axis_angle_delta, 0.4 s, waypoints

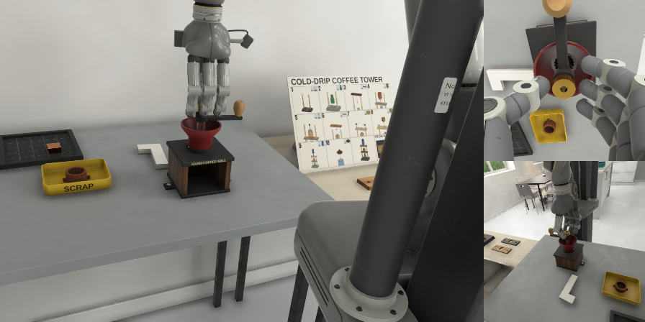R 483 300 203, 0 0 -100, -100 -9 0, 35, tips 0 -30 176, 30 28 178, 0 28 178, -30 28 178. Camera -400 409 491, 88 -21 -43, -19 -98 9

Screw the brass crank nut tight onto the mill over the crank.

position: 0.0 0.0 0.0; rotation: 0.28 0.33 0.90 0.1; gripper: 2.6; thumb: 0.0 0.5 0.0; index: 0.0 -0.5 0.0; middle: 0.0 -0.5 0.0; ring: 0.0 -0.4 0.0
